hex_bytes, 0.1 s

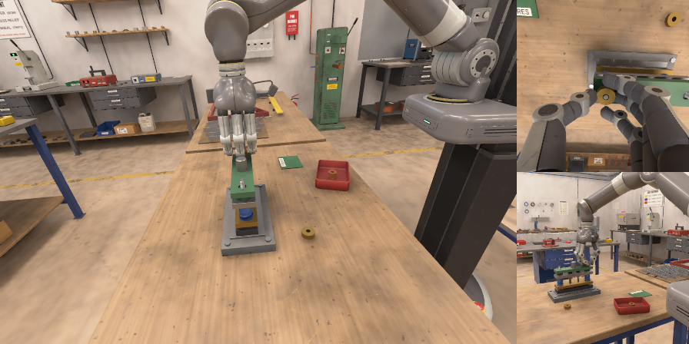R -63 240 575, 0 100 0, 6 0 -100, 26, tips 0 -21 175, 30 8 174, 0 28 179, -30 7 174. Camera 1261, -3 48 88, 100 7 0

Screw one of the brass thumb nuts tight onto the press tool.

8098027FB7FD800A67EE2800800800800800800800800800800800800
